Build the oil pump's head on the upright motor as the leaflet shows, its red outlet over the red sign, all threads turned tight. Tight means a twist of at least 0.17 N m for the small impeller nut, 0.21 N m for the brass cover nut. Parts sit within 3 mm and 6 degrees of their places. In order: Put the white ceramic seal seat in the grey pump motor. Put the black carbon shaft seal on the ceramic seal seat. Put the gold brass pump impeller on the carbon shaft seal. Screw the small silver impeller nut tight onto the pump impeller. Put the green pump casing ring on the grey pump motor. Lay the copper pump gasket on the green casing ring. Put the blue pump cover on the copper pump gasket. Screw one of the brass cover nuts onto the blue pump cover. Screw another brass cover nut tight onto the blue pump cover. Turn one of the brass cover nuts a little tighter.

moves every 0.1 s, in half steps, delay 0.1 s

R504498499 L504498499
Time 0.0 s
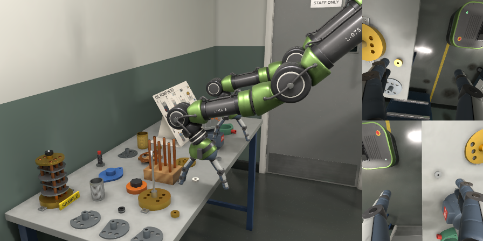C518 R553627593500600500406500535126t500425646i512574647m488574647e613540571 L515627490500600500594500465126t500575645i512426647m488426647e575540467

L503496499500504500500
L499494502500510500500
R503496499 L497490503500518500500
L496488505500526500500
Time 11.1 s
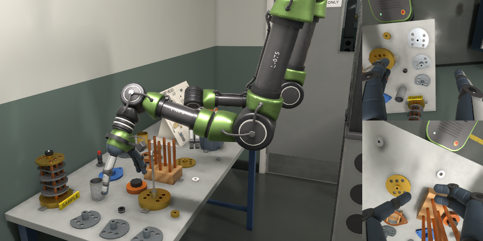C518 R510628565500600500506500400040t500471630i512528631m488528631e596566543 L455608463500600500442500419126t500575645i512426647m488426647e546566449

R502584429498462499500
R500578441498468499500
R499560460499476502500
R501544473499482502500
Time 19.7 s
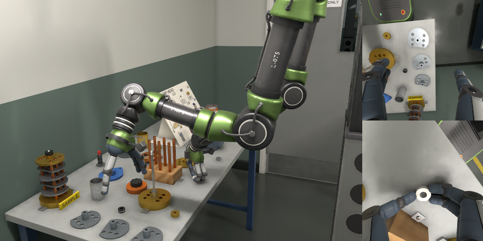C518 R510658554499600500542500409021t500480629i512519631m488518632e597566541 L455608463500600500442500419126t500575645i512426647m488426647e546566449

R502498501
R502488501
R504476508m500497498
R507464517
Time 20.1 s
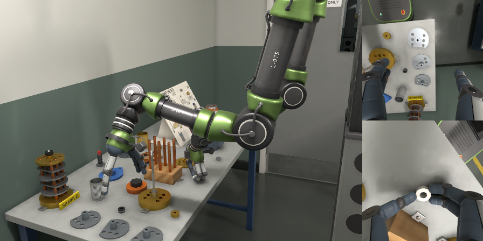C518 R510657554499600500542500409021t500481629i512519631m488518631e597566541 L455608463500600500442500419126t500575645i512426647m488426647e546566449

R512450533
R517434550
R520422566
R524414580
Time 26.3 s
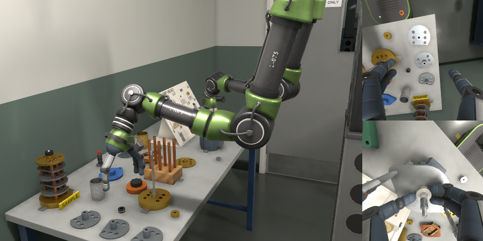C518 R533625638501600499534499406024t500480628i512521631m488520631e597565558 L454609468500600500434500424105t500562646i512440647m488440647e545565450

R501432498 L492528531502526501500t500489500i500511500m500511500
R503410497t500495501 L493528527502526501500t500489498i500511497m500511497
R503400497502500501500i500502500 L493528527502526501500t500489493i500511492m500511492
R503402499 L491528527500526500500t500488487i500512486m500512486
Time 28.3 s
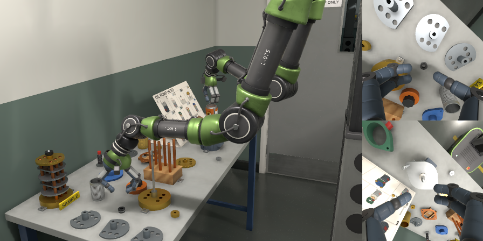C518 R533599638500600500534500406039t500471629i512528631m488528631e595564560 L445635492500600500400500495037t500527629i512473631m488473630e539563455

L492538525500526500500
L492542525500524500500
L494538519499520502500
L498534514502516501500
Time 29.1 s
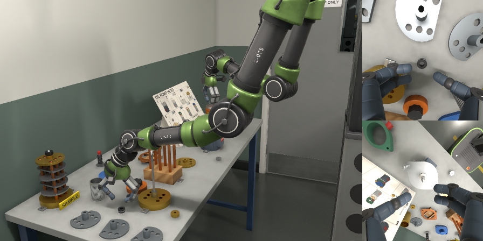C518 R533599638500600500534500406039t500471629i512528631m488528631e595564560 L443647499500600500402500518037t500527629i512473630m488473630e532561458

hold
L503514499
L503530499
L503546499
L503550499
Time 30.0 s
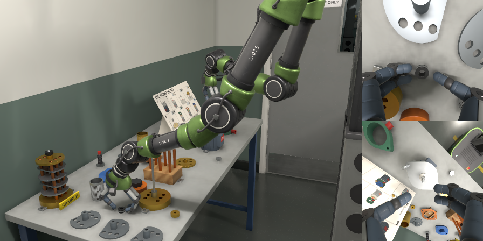C518 R533599638500600500534500406039t500471629i512528631m488528631e595564560 L443657499500600500402500518037t500527629i512473630m488473630e527558461

Lt500501501
hold
L503500499500502500500
Lt500501501
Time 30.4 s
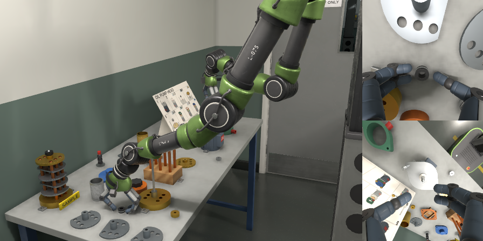C518 R533599638500600500534500406039t500471629i512528631m488528631e595564560 L443658499500600500402500518037t500527629i512473630m488473630e527558461

hold
hold
Lt500497501i500504500m500504500
Lt500496501i500505500m500505500
Lt500495500i500505500m500505500
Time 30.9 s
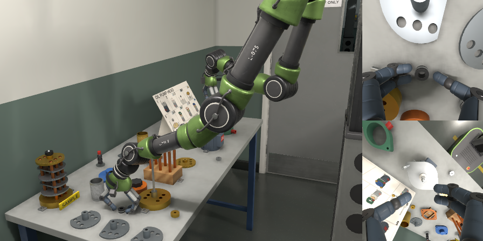C518 R533599638500600500534500406039t500471629i512528631m488528631e595564560 L443658499500600500402499518036t500527629i512474630m488474630e527558461

Lt500495500i500505500m500505500
Lt500495500i500505500m500505500
Lt500495500i500505500m500505500
Lt500496500i500505500m500505500
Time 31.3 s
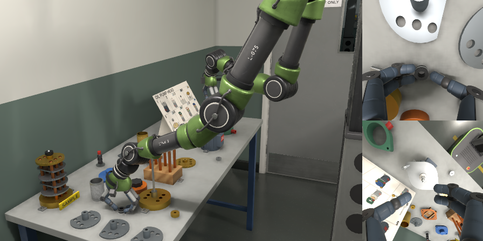C518 R533599638500600500534500406039t500471629i512528631m488528631e595564560 L443658499500600500402499518024t500521629i512480630m488480630e527558461

Lt500500501i500501500m500505500
Lm500505500
Lt500501500i500499499m500505500
Lt500497499i500503499m500501499
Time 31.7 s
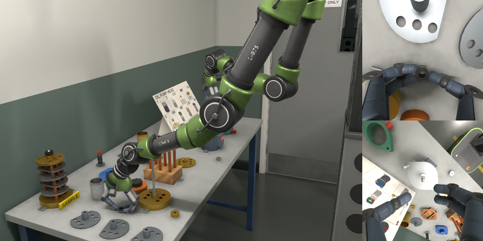C518 R533599638500600500534500406039t500471629i512528631m488528631e595564560 L443658499500600500402500518018t500519629i512482631m488485631e527558461

Lt500491496i500507497m500505497
Lt500486492i500511495m500508494
Lt500486491i500512494m500510494
Lt500487492
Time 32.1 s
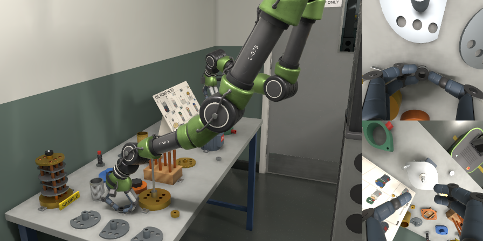C518 R533599638500600500534500406039t500471629i512528631m488528631e595564560 L443658499500600500402500518016t500517628i512482630m488486630e527558461

L501492496t500489494i500513494m500511494
L501482496500498500500t500489495
L508464494500496500500t500491496i500512494m500509495
L520450492500492500500t500494498i500510495m500507496
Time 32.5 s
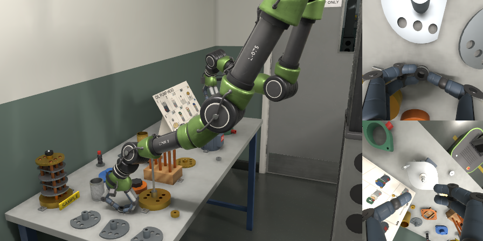C518 R533599638500600500534500406039t500471629i512528631m488528631e595564560 L443657498500600500402500518014t500515626i512482631m488487630e528558461

L539436483500484500500
L559428473500474500500t500492498i500511495m500508496
L575424466500466500500t500491496i500512494m500509495
L582424462500460500500t500489494i500513493m500510494
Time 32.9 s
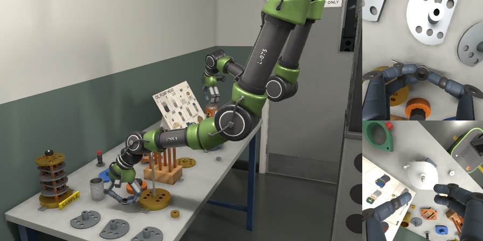C518 R533599638500600500534500406039t500471629i512528631m488528631e595564560 L448647496500600500400500510015t500516628i512482631m488487630e539563456

L584426462500458500500t500488494
L584430462500458500500
L582432462500456500500t500489495
L581434464499456497500
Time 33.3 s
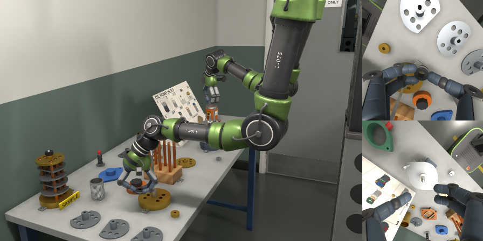C518 R533599638500600500534500406039t500471629i512528631m488528631e595564560 L463634490499600500401499485014t500516627i512482631m488487630e554567448

L582434462499456497500
L584434462500458500500
L587434461500458500500
L587432461501460498500
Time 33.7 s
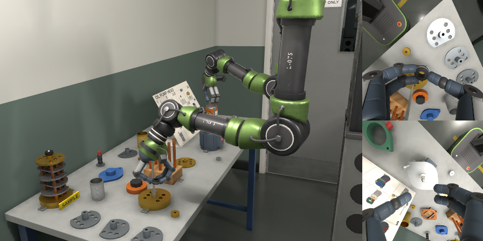C518 R533599638500600500534500406039t500471629i512528631m488528631e595564560 L477622483499600500408499460014t500516627i512482631m488487630e565567441

L580438463499464497500
L568446468499472497500
L552460475498482499500
L537472483500488500500
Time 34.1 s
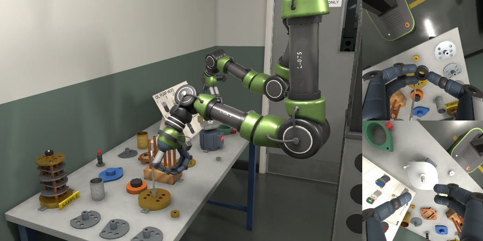C518 R533599638500600500534500406039t500471629i512528631m488528631e595564560 L491611477499600500419500441014t500516627i512482631m488487630e574567435

L520484490
Lt500493498i500511494m500508495
Lt500494498
L503500499499500497500t500494498
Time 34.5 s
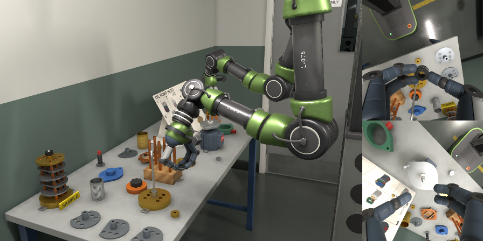C518 R533599638500600500534500406039t500471629i512528631m488528631e595564560 L496607475499600500423499437015t500516628i512482631m488487630e576566432

Lm500507495
hold
hold
B502496500
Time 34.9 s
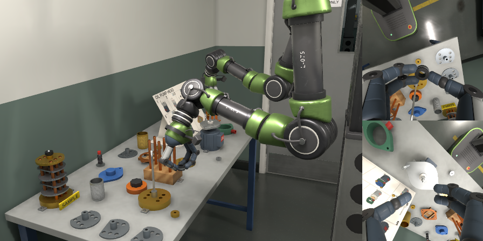C518 R533599638500600500534500406039t500471629i512528631m488528631e595564560 L496607475500600500423500437015t500517629i512482631m488487630e576566433

B504490500
B507483500
B510476500
B513469500
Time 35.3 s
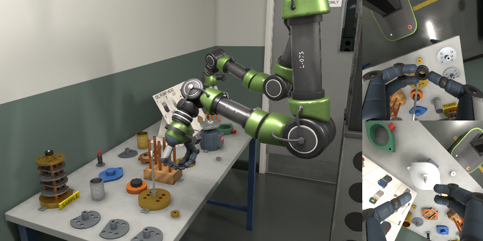C518 R533598641500600500534500406039t500471629i512528631m488528631e595564564 L496608478500600500423500437015t500517629i512482630m488487630e576566437

B516463500
B519457500
B521452500
B522448501
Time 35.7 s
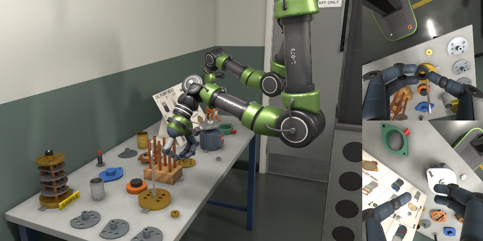C518 R534599660500600500534500406039t500471629i512528631m488528631e596564582 L497607496500600500423500437015t500517629i512482630m488487630e577566454

B523445501
B525441500
B526438500
B527436500
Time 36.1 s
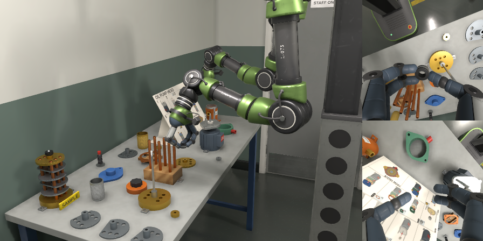C518 R535599686500600500534500406039t500471629i512528631m488528631e597564608 L498607523500600500423500437015t500517629i512482630m488487630e578566481

B527436500
B528436500
B527436500
B526438500
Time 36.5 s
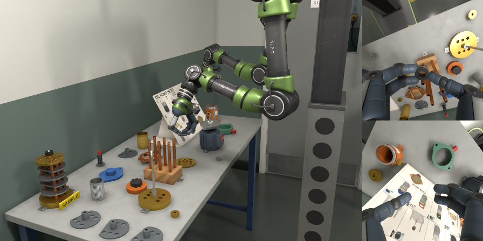C518 R536599717500600500534500406039t500471629i512528631m488528631e598564639 L499607554500600500423500437015t500517629i512482630m488487630e579566512

B525440500
B525443500
B523446501
B521451501
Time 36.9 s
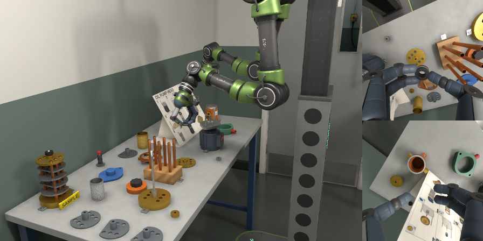C518 R538599746500600500534500406039t500471629i512528631m488528631e600564668 L501607583500600500423500437015t500517629i512482630m488487630e581566541

B519456500
B516462500
B514468500
B511474500
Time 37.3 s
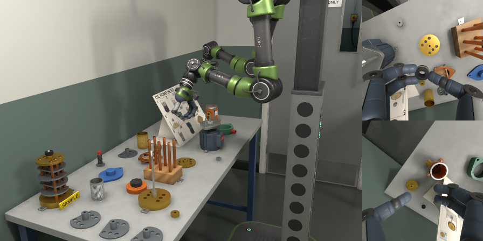C518 R538599768500600499535499406039t500471629i512528631m488528631e601564689 L502607605500600499423500436015t500517629i512482630m488487630e582566562

B508480500
B505487500
B503494500
hold
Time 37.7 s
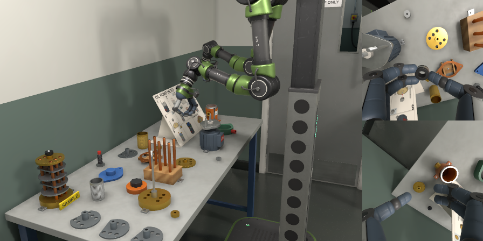C518 R539599778500600499535499406039t500471629i512528631m488528631e601564699 L502607615500600499423500436015t500517629i512482630m488487630e582566572

L500500494502500501500
Li500511493m500506497
hold
hold
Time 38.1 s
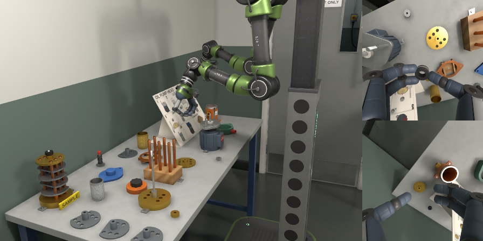C518 R538599778500600500535500406039t500471629i512528631m488528631e601564700 L502607614500600500423500436015t500517629i512482630m488487630e582566572

L508488507500502500500
L519480513501506498500
L536478525503512497500
L553484536504518495500
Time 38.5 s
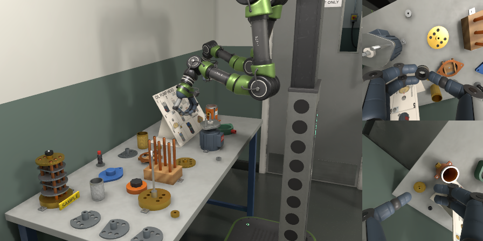C518 R539599778500600500535500406039t500471629i512528631m488528631e601564700 L503606616500600500422500437015t500517629i512482630m488487630e582566572

L572494551505524491500
L585500562506530489500
L591506568506534487500t500492497i500512493m500507496
L591510568506536487500t500491496i500513492m500508496
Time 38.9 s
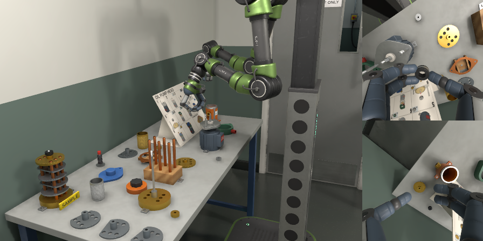C518 R539599778500600500535500406039t500471629i512528631m488528631e601564700 L514604624504600502414505449015t500517629i512482630m488487630e582566568

L581510560506534489500t500489495i500514491m500509495
L568508548505528491500
L551506536504522493500t500488494i500515491m500509495
L536504525504516495500
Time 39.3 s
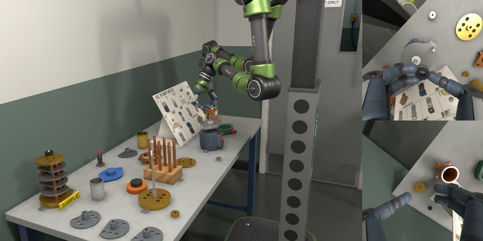C518 R539599778500600500535500406039t500471629i512528631m488528631e601564700 L529606635511599503406511467014t500517629i512483630m488489630e580565564

L519502513t500492497i500512493m500506497
Lm500505497
hold
L503500499500500500500
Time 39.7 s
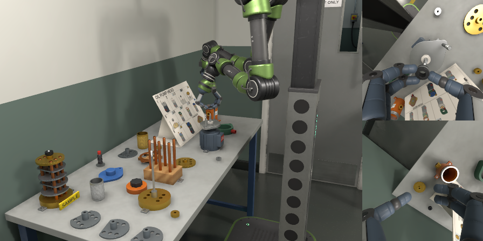C518 R539599778500600500535500406039t500471629i512528631m488528631e601564700 L533607639513599504404514474015t500517629i512483630m488489630e578565564

hold
hold
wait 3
L499500496
hold
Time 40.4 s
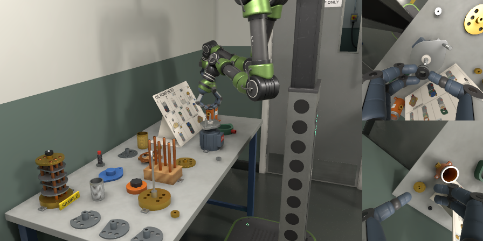C518 R539599778500600500535500406039t500471629i512528631m488528631e601564700 L534607639513599504404514474015t500517629i512483630m488489630e578565564

hold
hold
hold
L503506499503500505500
L502514501503500509500
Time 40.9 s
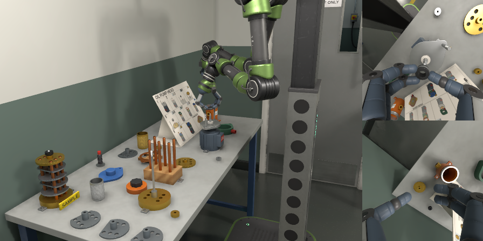C518 R539599778500600500535500406039t500471629i512528631m488528631e601564700 L533607638513599504404514474015t500517629i512483630m488489630e578565564

L502530501503500509500
L501542498504500508500
L501552498
L501556498
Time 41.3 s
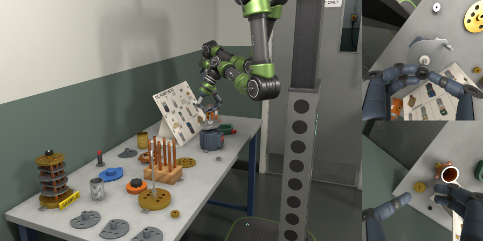C518 R539599778500600500535500406039t500471629i512528631m488528631e601564700 L533611639509599505404510474015t500517629i512483630m488489630e579565561

L503558499
L503556499
L503550497t500490495i500513493
L501540496t500488494m500504499
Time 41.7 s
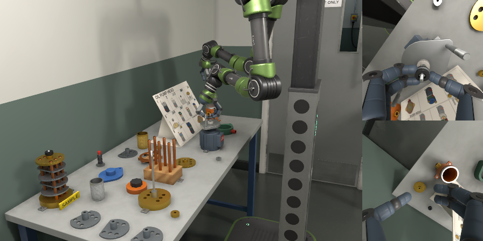C518 R539599778500600500535500406039t500471629i512528631m488528631e601564700 L533620639508600506404509474013t500517629i512484627m488490628e579564560

L502528494t500487493i500512496m500505499
hold
Lt500486492i500511499m500506498
L504514495498500499500
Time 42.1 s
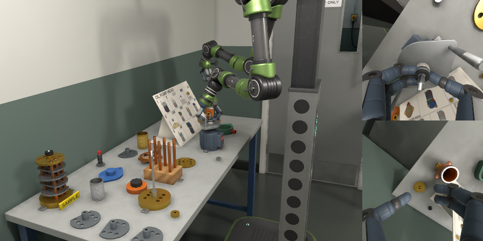C518 R539599778500600500535500406039t500471629i512528631m488528631e601564700 L533624639507600507404509474013t500517628i512483627m488491628e579564560

hold
hold
L504508495
L504502495
L504496495
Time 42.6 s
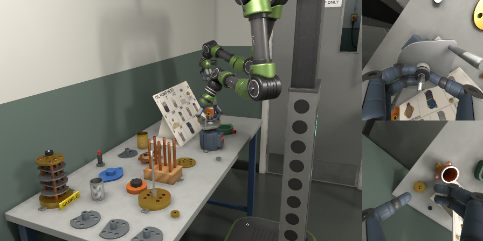C518 R539599778500600500535500406039t500471629i512528631m488528631e601564700 L533624639508600506404509475012t500516628i512483627m488491627e579564560

L504492495
hold
Lt500487492i500513495m500507495
hold
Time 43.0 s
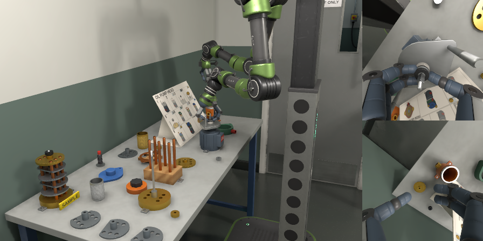C518 R538599778500600500535500406039t500471629i512528631m488528631e601564700 L533623639508600506404509474013t500516628i512482630m488490629e579565560

hold
L503498499
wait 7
R491496497500498500500i500499500 L503498497t500491495i500510496m500505497
R476498496500496500500t500502499i500498499m500498499 L503496497t500497499i500503499m500502499
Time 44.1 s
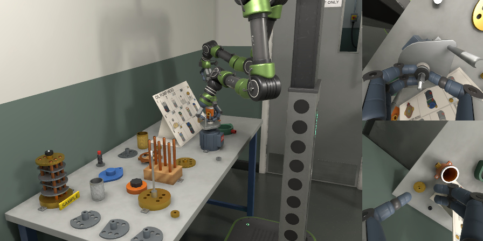C518 R538599778500600500535500406039t500471629i512528631m488528631e601564700 L533623639508600506404509474013t500516628i512483629m488490629e579564560

R455516496500492500500t500502500i500498500m500498500 Lt500501500i500499500m500499500
R439540495500490500500i500499500m500498500 L501494496t500502500i500498500m500498500
R427566493500484500500t500504499i500497499m500497499 L501482496t500503500i500497500m500496500
R420584493501480503500t500501500i500499500m500499500 L501466496t500504500i500496500m500494500
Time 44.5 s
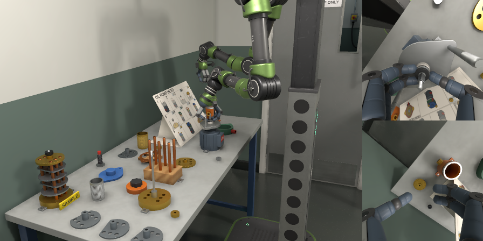C518 R532602778501600499538499408036t500473629i512526630m488526630e598563702 L533623639508600506404509474017t500519629i512481630m488489629e579564560

R427598493501478503500 L501444496t500510500i500490500m500484500
R437610494501478503500t500499501 L497428495t500507500i500493500
R451618494501478503500t500499501 L471424486499504502500i500496501m500490501
R463620496501478503500 L438428477497510503500m500497501
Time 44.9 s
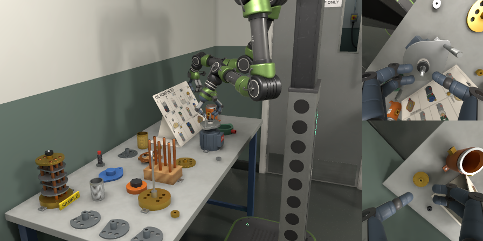C518 R518619777501600500550499413034t500474629i512525630m488525630e592561705 L533615638508600506404509474035t500527629i512473630m488476630e579564560

R478610497501482503500 L412440467496516505500t500501501
R488596498501486503500 L399452462496518505500
R497572497499490502500 L394462457496520507500
R499550497500494500500 L390466457496520507500
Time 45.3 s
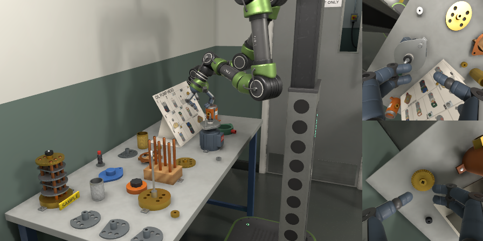C518 R513639777500600500559500419034t500474630i512525630m488525630e586558709 L519604634506600504402507482039t500528630i512473631m488473631e582565565

R501526498 L392468456495520509500
R501510498502498501500 L394470459497518509500
L405474462497516508500
L420478467498512506500
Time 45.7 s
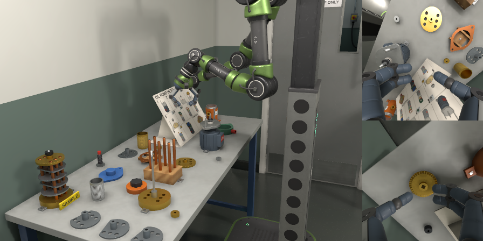C518 R513645777500600500562500421034t500474630i512525630m488525630e584557711 L500598627503600501400503494039t500529630i512473631m488473631e580567574

R503498499 L441484474499508504500
L459488482499506504500
L478494489
L491496495
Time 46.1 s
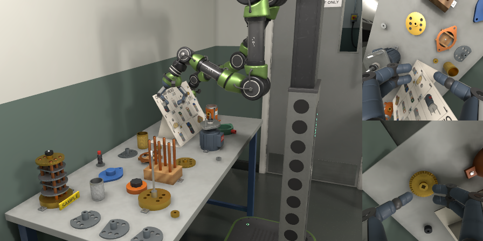C518 R512645777500600500562500421034t500474630i512525630m488525630e584557710 L487595622500600500400500500039t500529630i512473631m488473631e575567579

hold
hold
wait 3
L504500499
hold
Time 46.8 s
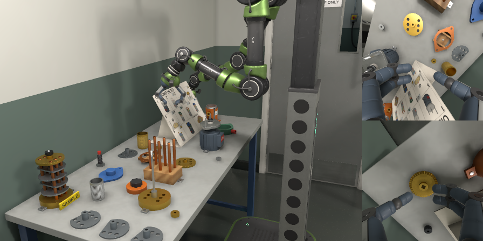C518 R513646777500600500562500421034t500474630i512525630m488525630e584557710 L486595621500600500400500501039t500529630i512473631m488473631e574567580

hold
hold
R499514496
R498530493
R498544493
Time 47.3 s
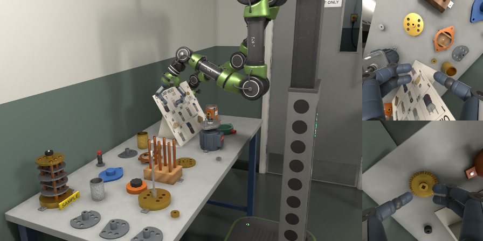C518 R513646777500600500562500421034t500474630i512525630m488525630e584557711 L486595622500600500400500501039t500529630i512473631m488473631e575567580

R499546496
R499540496
R501530498
hold
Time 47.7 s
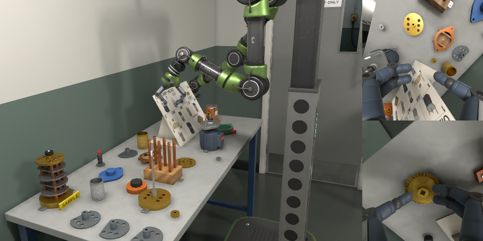C518 R512654776500600500562500421034t500474630i512525630m488525630e580554714 L486595622500600500400500501039t500529630i512473631m488473631e575567580

hold
hold
Rt500498501
R503502497498500499500
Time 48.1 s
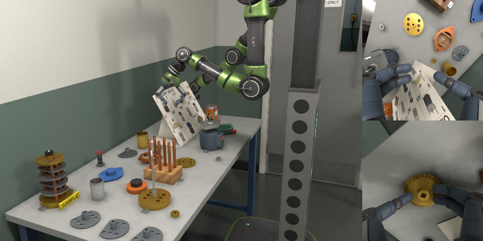C518 R512656776500600501562501421034t500474629i512525630m488525630e578552715 L487595621500600500400500501039t500529630i512473631m488473631e575567580

hold
hold
Rt500503501i500496500m500496500
Rt500504501i500495500m500495500
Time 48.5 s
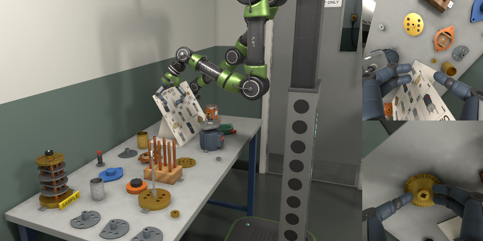C518 R512656776500600500562500421034t500474629i512525630m488525630e578552716 L487595622500600500400500501039t500529630i512473631m488473631e574567580

Ri500495500
Rt500504500i500495500m500495500
Rt500504500i500495500m500495500
Rt500504500i500495500m500495500
